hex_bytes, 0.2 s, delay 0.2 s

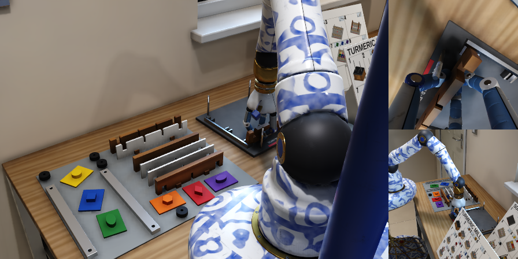R 197 631 960, 0 100 1, -62 -1 78, 8, tips 0 -11 145, 3 11 143, -8 11 144. Base. Camera 662, 0 54 84, 100 -1 0

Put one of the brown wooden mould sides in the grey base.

86577B7FC800800800FFF8007F380881080B81A7E480E817800800800
